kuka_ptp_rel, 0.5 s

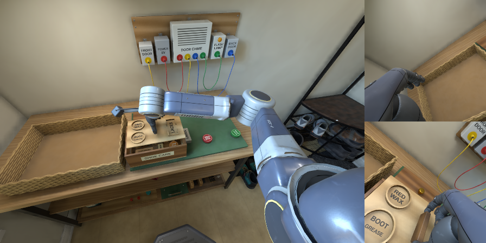R joints 19 84 -81 96 48 -91 77, 525 -24 172, 0 0 -100, 100 -7 0, 36, tips 15 12 124, 15 81 125, 6 45 63, -10 43 56, -22 42 50. L joints 74 97 -48 89 86 -96 16, 470 389 373, 0 0 -100, -100 0 0, 96, tips 15 12 123, 21 -106 124, 4 -106 125, -13 -107 122, -28 -104 102. Torso joints 525. Base. Head -17 46. Camera 110 -21 607, 66 -20 -72, -29 -96 0

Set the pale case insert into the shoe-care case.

R: PTP_REL {A1 -0.69, A2 -1.42, A3 -2.41, A4 0.06, A5 -1.75, A6 1.30, A7 1.99}
R: GRIP(21.0)
L: PTP_REL {A1 -0.04, A2 0.28, A3 0.19, A4 -0.32, A5 0.18, A6 -0.18, A7 -0.10}
SET_torso({t1 -2.3})
